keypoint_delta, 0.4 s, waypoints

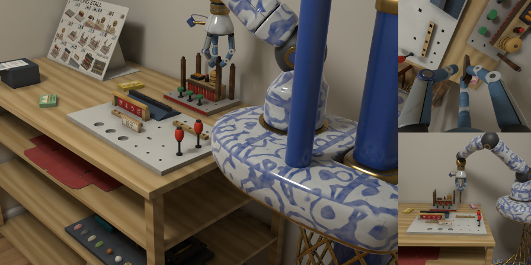R 63 454 1468, -2 100 -2, 74 3 67, 17, tips 0 -22 147, 12 6 148, -13 6 147. Base. Camera 647, 1 43 90, 100 -1 0

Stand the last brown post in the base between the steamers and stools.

R503532568506499512484499492t500499500i484498492m516498493 B500500500
